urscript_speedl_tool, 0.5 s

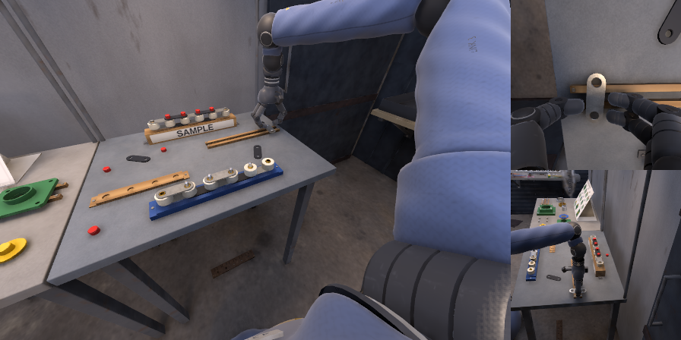R 64 355 754, -1 100 0, -93 -1 -38, 34, tips 0 -29 159, 15 28 160, -15 28 160. Base. Camera 384, 0 64 77, 100 0 0

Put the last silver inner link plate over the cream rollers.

speedl(in_tool([-0.001, -0.002, 0.019, 0.00, 0.00, 0.00]), a=5)
rq_move(200)
set_thumb([0.000, 0.007, 0.000])
set_index([0.000, -0.005, 0.000])
set_middle([0.000, -0.005, 0.000])
set_base([0.000, 0.000, 0.000])
